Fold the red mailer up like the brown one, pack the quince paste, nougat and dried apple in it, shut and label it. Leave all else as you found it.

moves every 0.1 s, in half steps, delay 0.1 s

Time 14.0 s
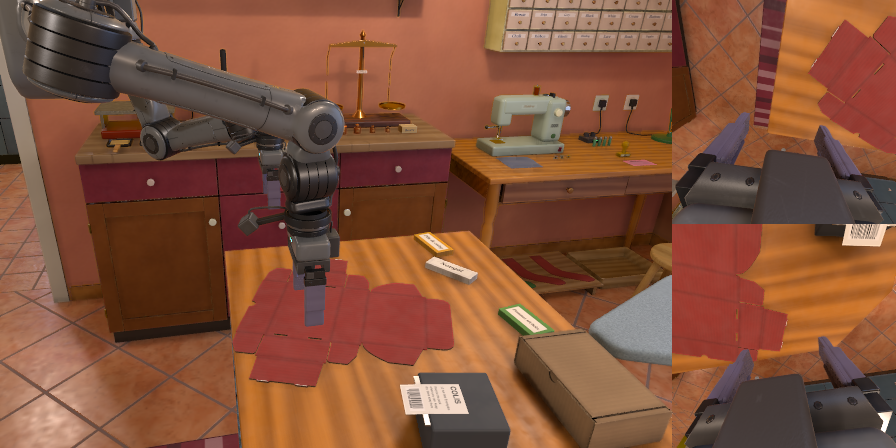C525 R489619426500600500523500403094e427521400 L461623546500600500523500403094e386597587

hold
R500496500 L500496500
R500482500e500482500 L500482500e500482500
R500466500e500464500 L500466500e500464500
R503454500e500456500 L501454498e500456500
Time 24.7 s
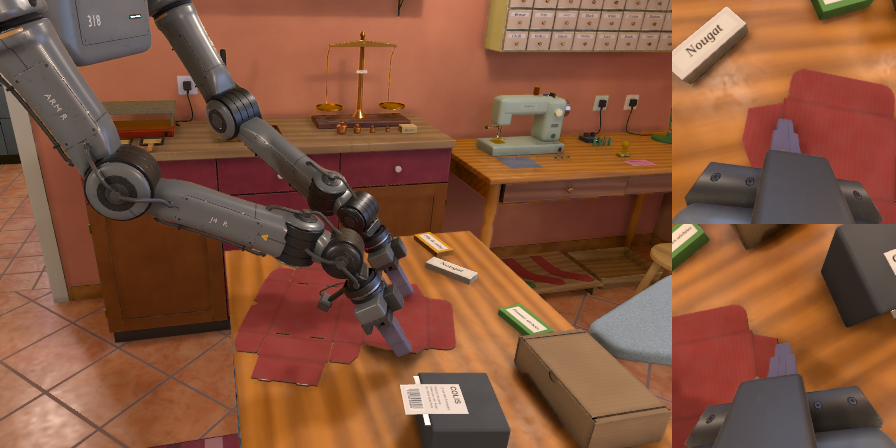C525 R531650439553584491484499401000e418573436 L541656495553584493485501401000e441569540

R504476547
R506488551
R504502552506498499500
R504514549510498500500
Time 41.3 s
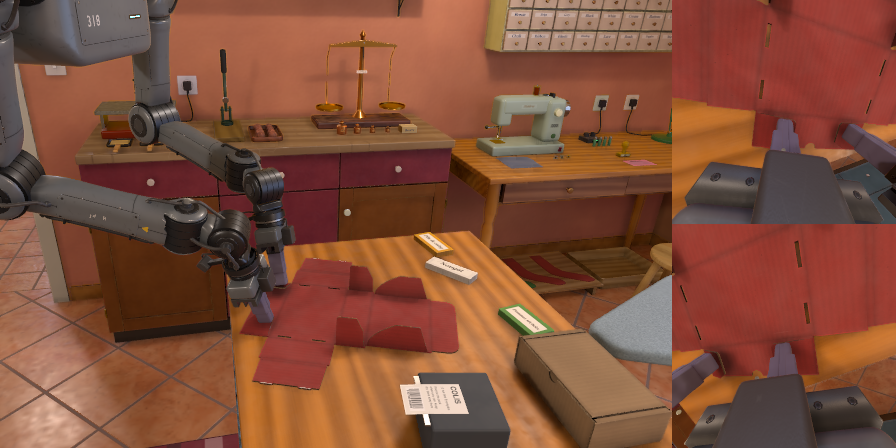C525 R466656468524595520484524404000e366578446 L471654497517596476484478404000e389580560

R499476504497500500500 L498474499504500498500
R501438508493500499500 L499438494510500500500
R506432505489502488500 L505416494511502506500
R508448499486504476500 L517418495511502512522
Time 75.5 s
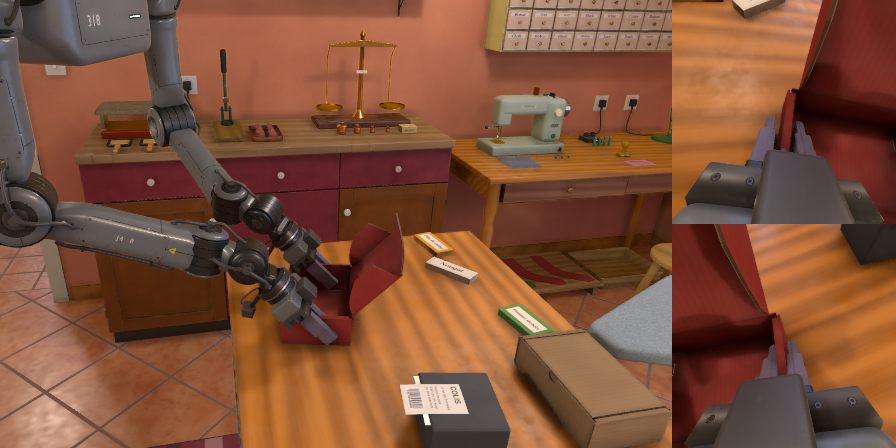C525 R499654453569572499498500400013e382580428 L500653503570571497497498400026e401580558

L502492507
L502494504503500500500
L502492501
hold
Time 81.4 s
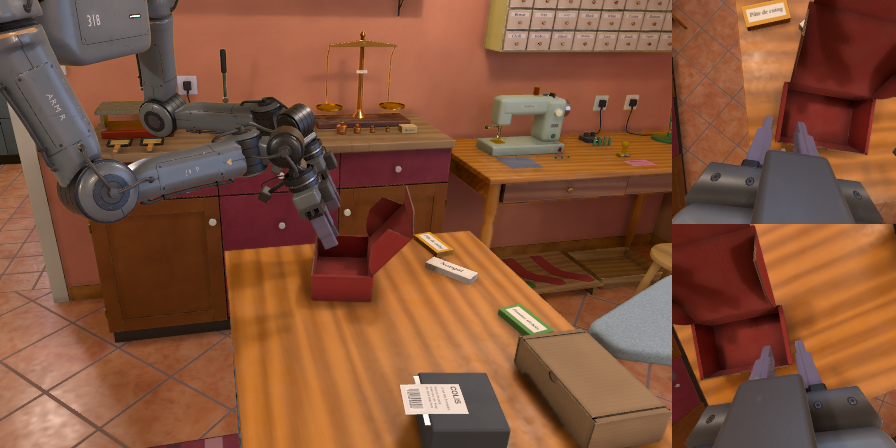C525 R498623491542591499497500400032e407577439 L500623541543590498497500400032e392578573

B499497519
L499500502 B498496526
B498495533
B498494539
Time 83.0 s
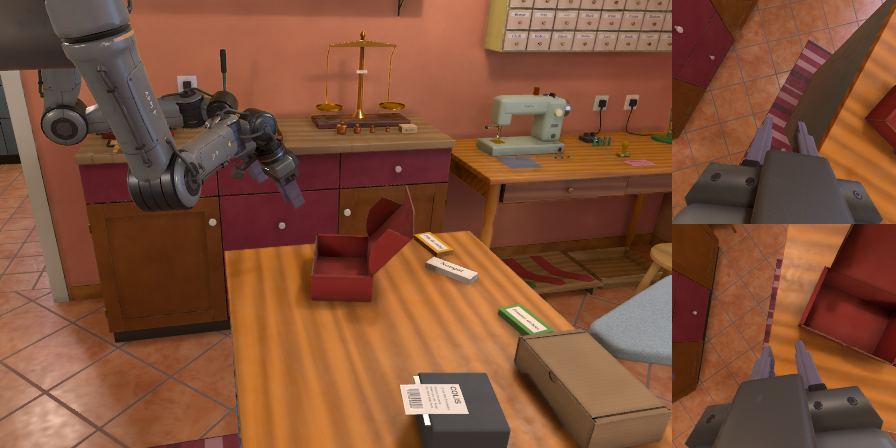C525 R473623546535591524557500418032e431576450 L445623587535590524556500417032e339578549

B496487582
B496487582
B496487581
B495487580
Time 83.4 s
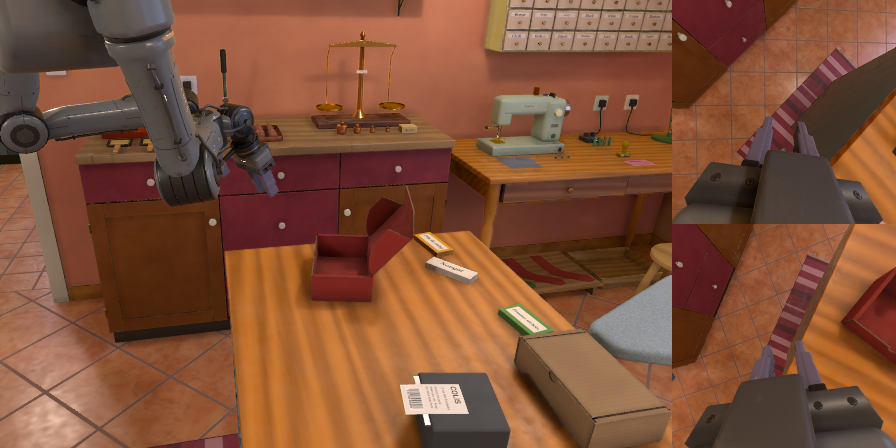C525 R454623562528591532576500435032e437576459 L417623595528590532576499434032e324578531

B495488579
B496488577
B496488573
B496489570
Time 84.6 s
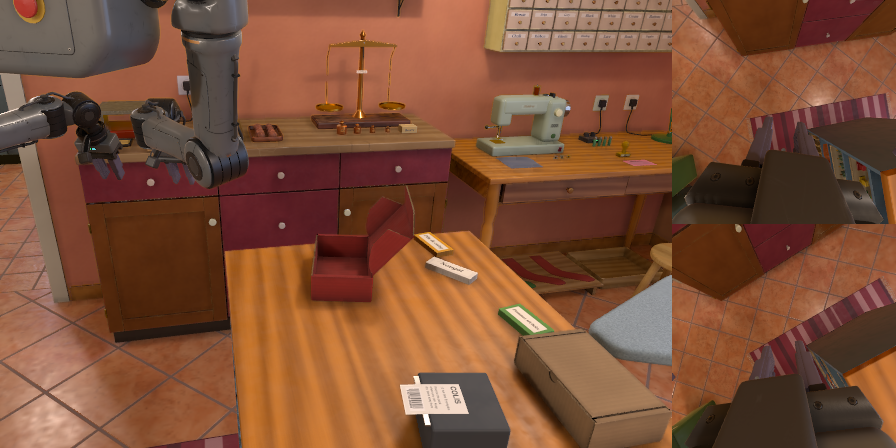C525 R398623577504591542599500490032e444576483 L349623583505590542599500490032e309578477

B499496523
B499498517
B499499510
B500499504
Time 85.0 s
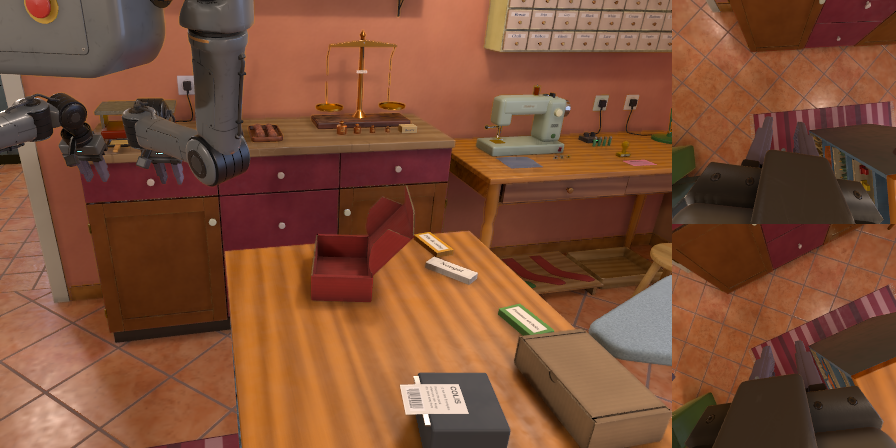C525 R391623577501591542600500498032e443576486 L341623578502590543600500497032e309578470

hold
hold
hold
hold
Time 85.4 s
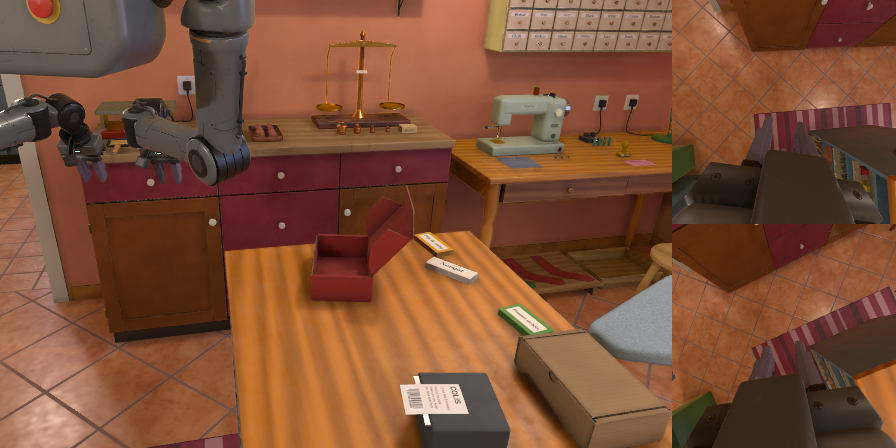C525 R390623577501591542600500498032e443577486 L341623578501590543600500498032e309578470

hold
hold
R500510500e500510500 L500510500e500510500
R500528500e500528500 L500528500e500528500
R501542498e500540500 L500542500e500540500
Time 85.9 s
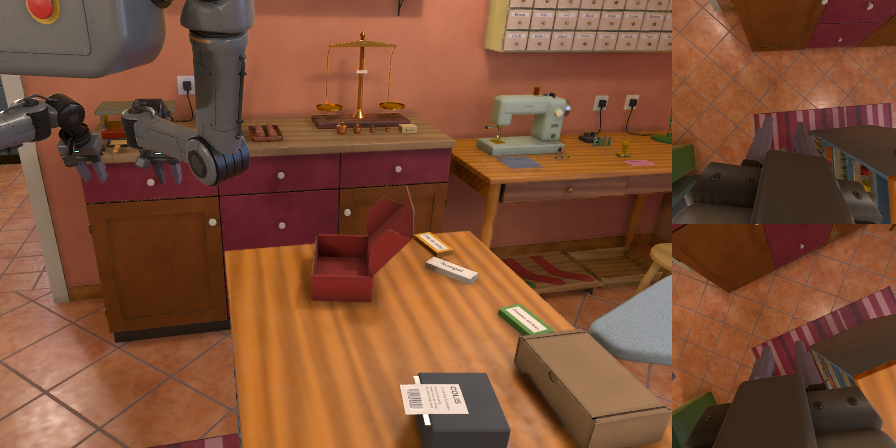C525 R390624577501591542600500498032e443577486 L340624578501590543600500498032e309578470

R500546500e498542499 L500544500e497542500
R500542500e498540499 L500542500e497540500
R500532500e503538502 L500532500e504540498
R500516500e503522505 L501516498e506524499
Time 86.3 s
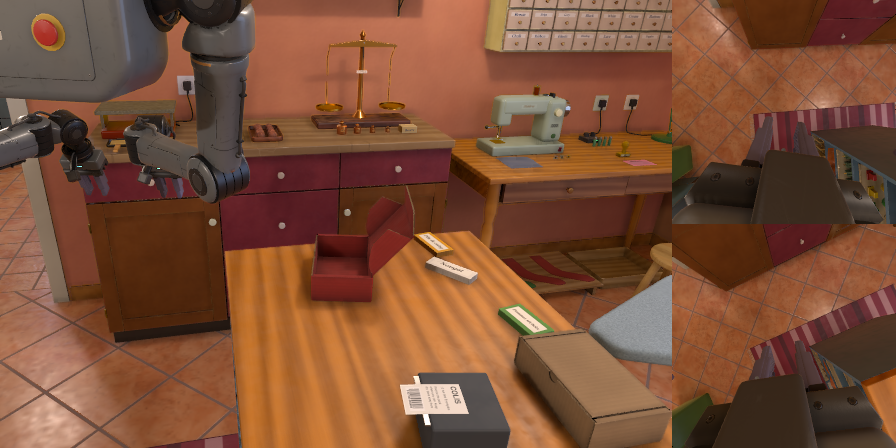C525 R390634577501591542600500498032e443586486 L340634578501590543600500498032e309587470

hold
R499498502 L499500502
hold
hold
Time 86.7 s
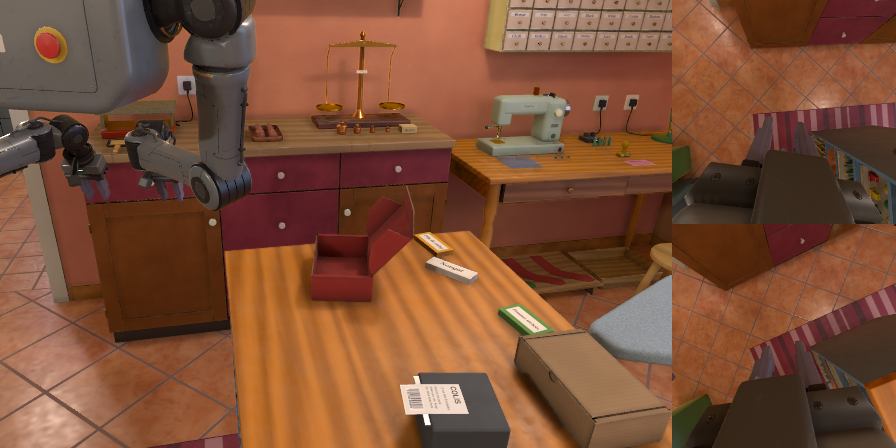C525 R390636577501591542600500498032e444589486 L340636578501590543600500498032e309590470

R537502502497498498500
R576500501495496496500
R600498503492494497500
R607498504491492495500
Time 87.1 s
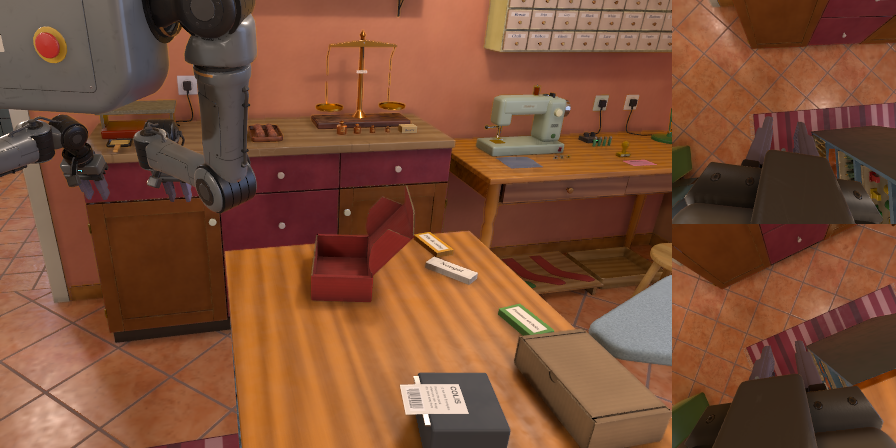C525 R396636577501591541600499499032e448590484 L340636578501590543600500498032e309590470

R607494506491492495500
R609492508492494494500
R609492508494494495500
R607490506492494497534
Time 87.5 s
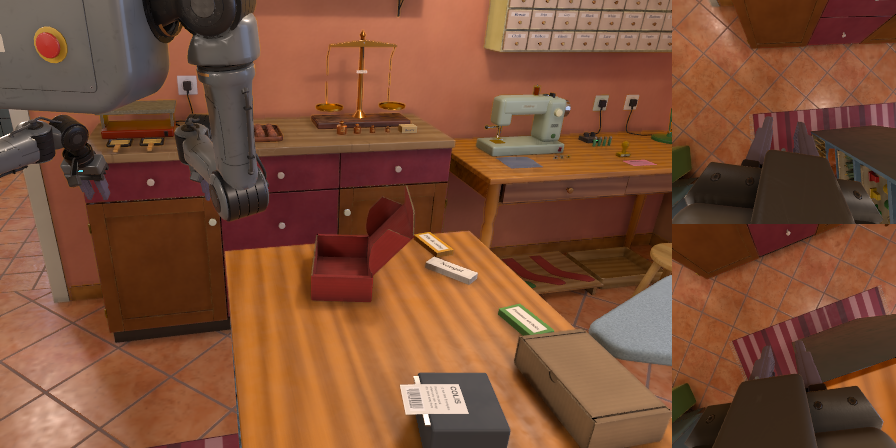C525 R423634578503594534600495506032e454592478 L340636578501590543600500498032e309590470

R607488506492494497500
R608488509494494495500
R607488506494494495500
R609488505491494495500
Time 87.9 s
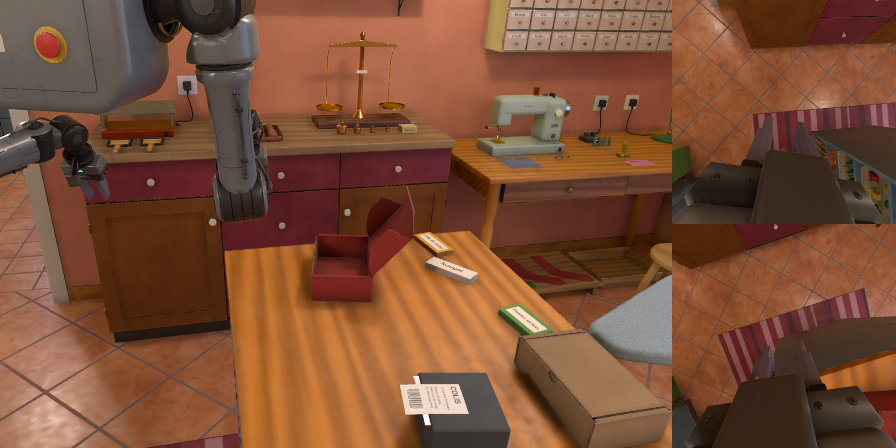C525 R447632580503596529599493511032e455592476 L340636578501590543600500498032e309590470

R609488505492494497500
R607488506492494497500
R607490501492494497500
R610490501492496497500
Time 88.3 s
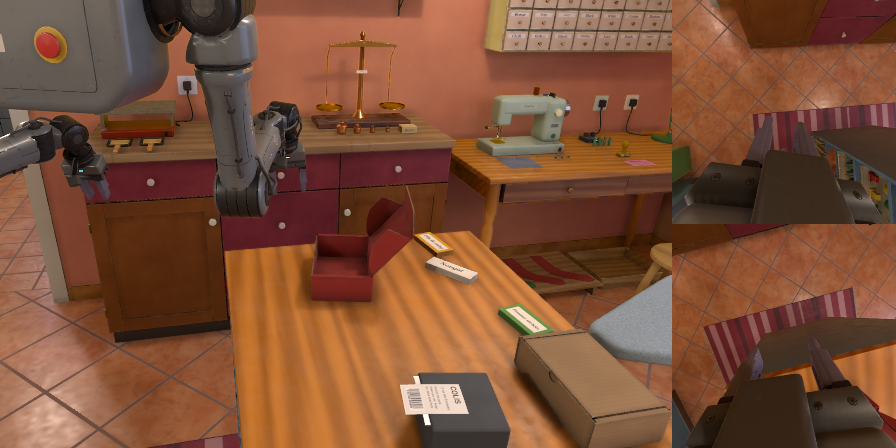C525 R471630580504597524598492517066e456591480 L340636578501590543600500498032e309590470

R609492498492496497500
R608492496492494497500
R607496494492494497500
R610498491494494498500
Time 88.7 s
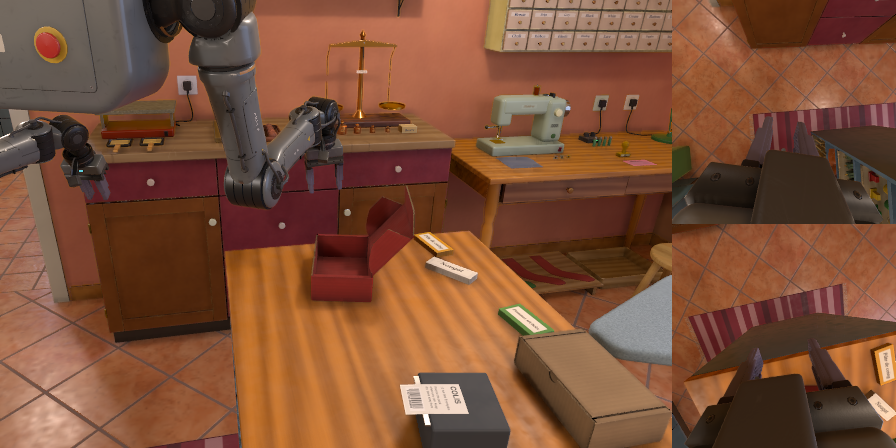C525 R496628580505598518597491522066e461589487 L340636578501590543600500498032e309590470

R608500486494494498500
R608504484492494497500
R606508480492494497500
R606510477494492498500
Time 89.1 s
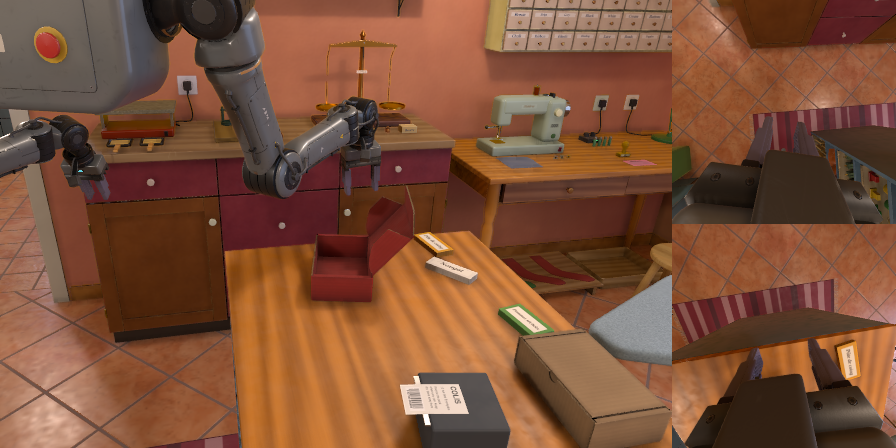C525 R520628577506599513596491527066e470585493 L340636578501590543600500498032e309590470

R603516470493492499500
R601520466493494499500
R600526462494494498500
R595532458494494498500
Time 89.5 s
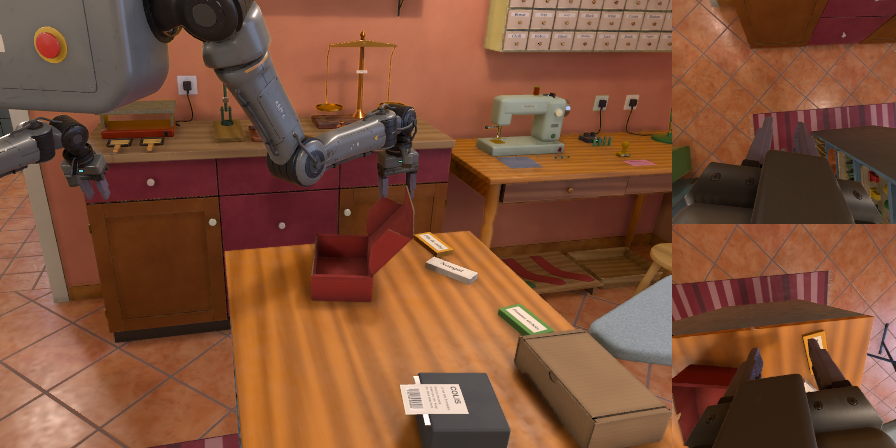C525 R543631570506600508594492533066e481580497 L340636578501590543600500498032e309590470

R586542453494494498500
R577550454494494498500
R549558467496496499500
R522556485
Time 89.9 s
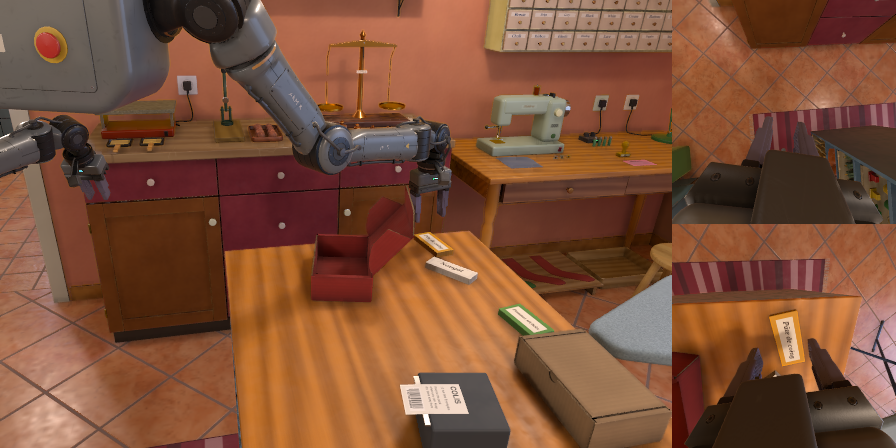C525 R563641560506600503592493538066e494573497 L341636578501590543600500498032e309590470

R505536497
R500512500
hold
hold
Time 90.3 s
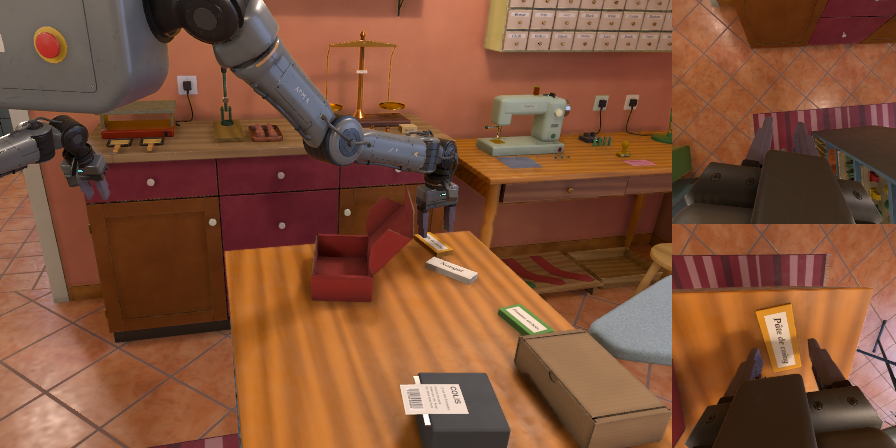C525 R566649558506600503592493538066e497570498 L340636578501590543600500498032e309590470

R498514499
R498530496500498500497
R499532494
R500528497
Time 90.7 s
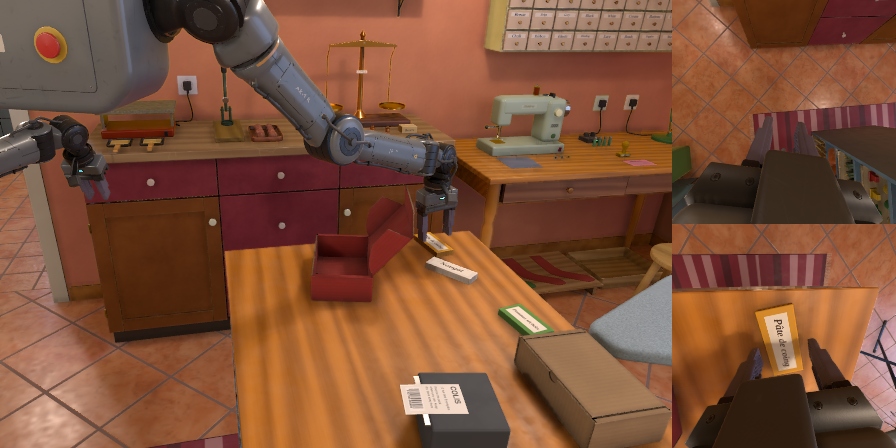C525 R566651558506600503592493539066e498570499 L340636578501590543600500498032e309590470

R500520500500500500497
R502514501
R500508500500500500497
hold
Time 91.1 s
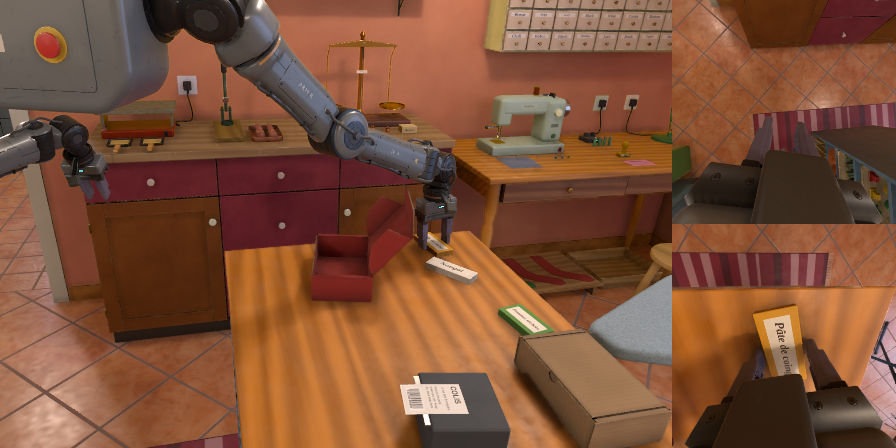C525 R566657557506600503592493539060e500567500 L340636578501590543600500498032e309590470

R500500500500500500497
R500500500
R500498500500500500497
hold
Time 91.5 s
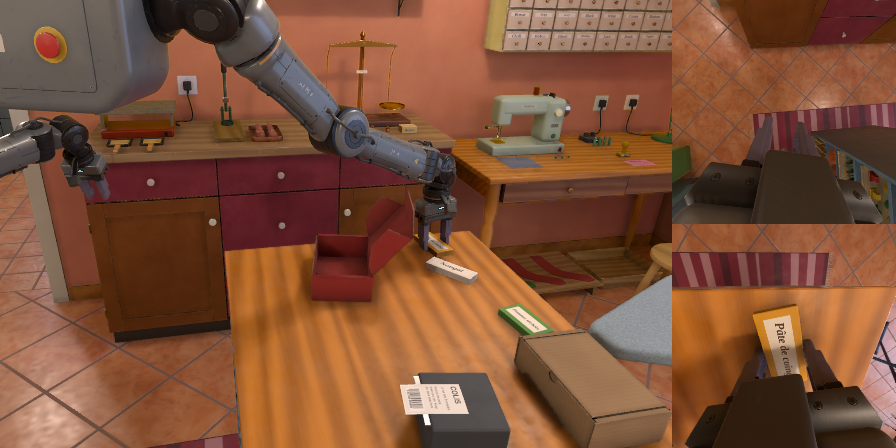C525 R566657557506600503592493539054e500567500 L340636578501590543600500498032e309590470

R500500500500500500497
hold
hold
R500466503e481520492
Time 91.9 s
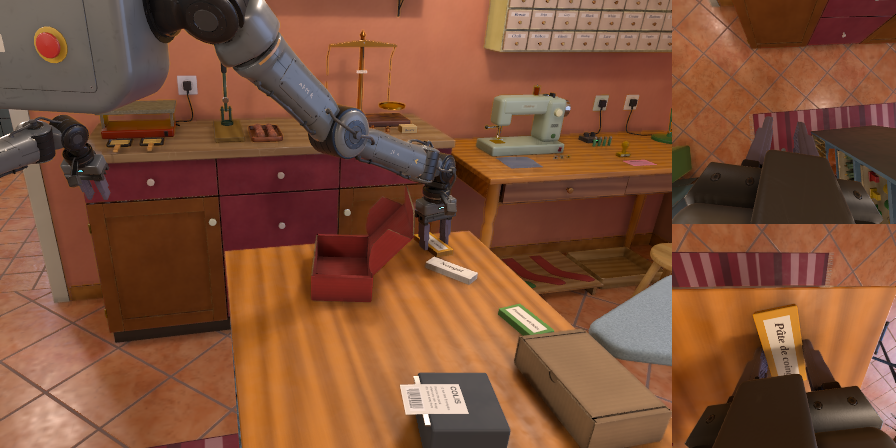C525 R565657557506600503592493539051e500567500 L340636578501590543600500498032e309590470

R498432506501500498500
R485416519502500494500
R472414532505502491500
R453422539507504488500
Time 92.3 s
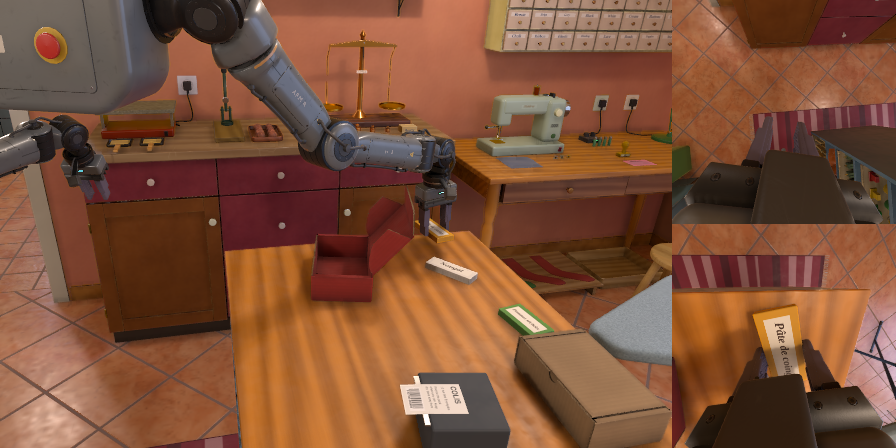C525 R564645559509600504592491539051e494573497 L340636578501590543600500498032e309590470

R438434540508504486500
R425448533508504486500
R418456526510506487500
R409466514509506489500
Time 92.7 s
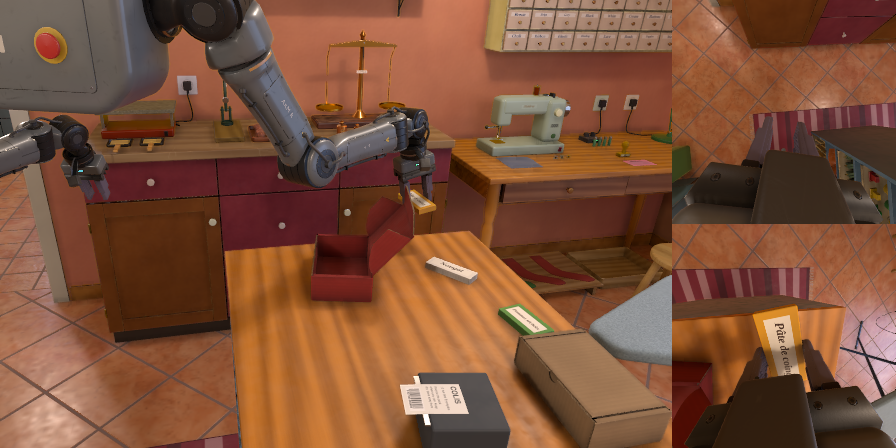C525 R554631567518598509591480536051e484581492 L340636578501590543600500498032e309590470

R405476504507506491500
R404484492505508494500
R403492481505510497500
R407502469504510498500
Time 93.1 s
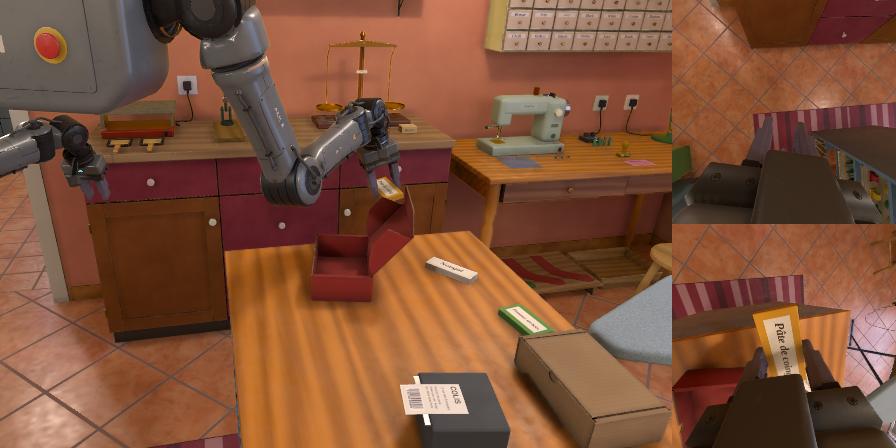C525 R533624569526595514591471530051e478587481 L340636578501590543600500498032e309590470

R411510457502512501500
R418514445499514504500
R428518433498514506500
R443524421497516508500
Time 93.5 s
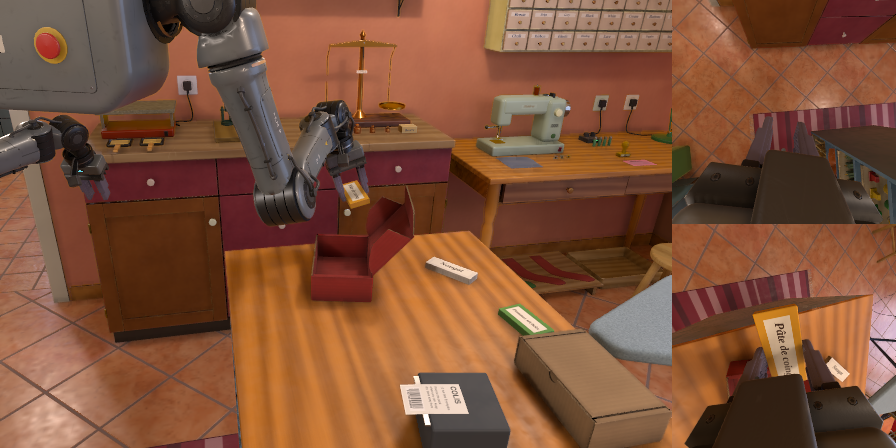C525 R510625560528595513593470520051e476590466 L340636578501590543600500498032e309590470

R455530413495516509500
R472530406495516509500
R488530403494516511500e472494426
R506528403493516509500e460494435
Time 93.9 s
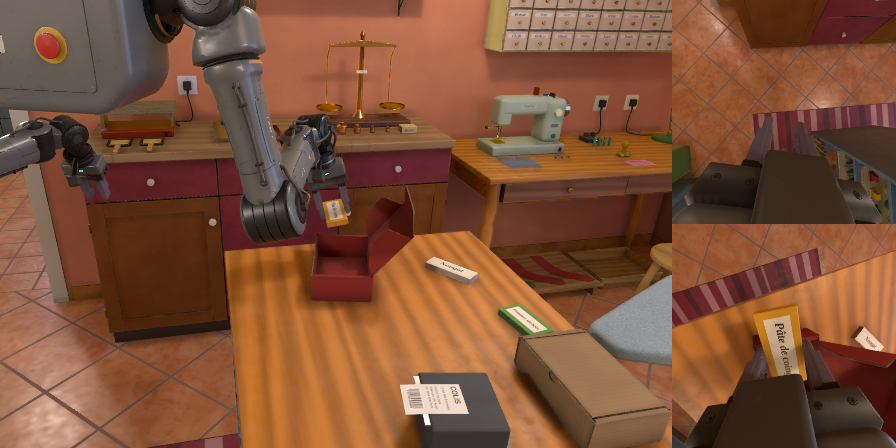C525 R499631541523597508597476509051e472590449 L340636578501590543600500498032e310590470

R515526407493514509500e447496445
R518522420494510508500
R519516441496508505500
R512508469
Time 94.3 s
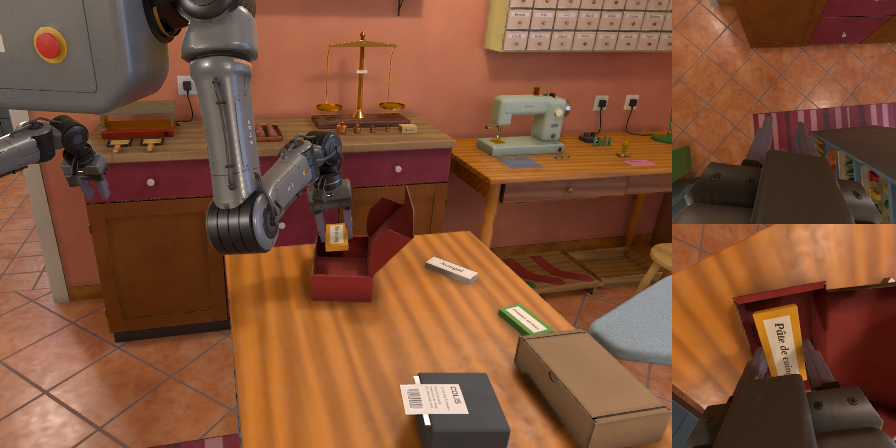C525 R501637520517599501599483500051e461589436 L340636578501590543600500498032e309590470

hold
hold
hold
R501526498499502504500
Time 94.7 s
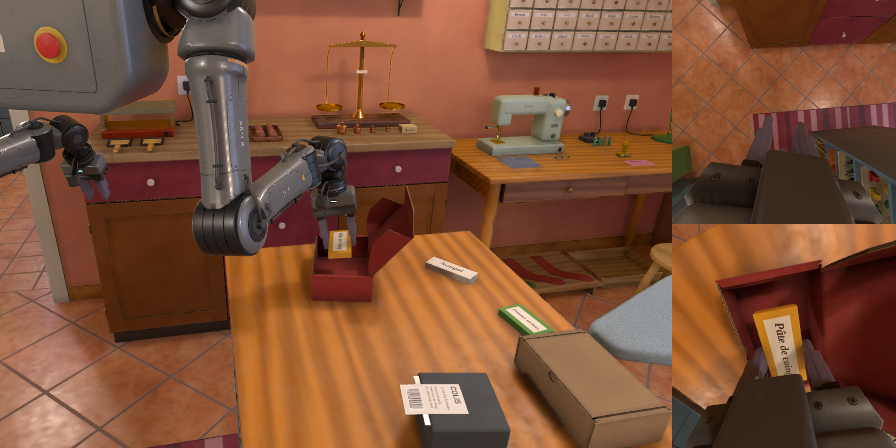C525 R503638516516599500599484498051e458588435 L340636578501590543600500498032e309590470

R501554498498502509500
R500566500500500510500
R502564501500500510500
R500550500499500507500
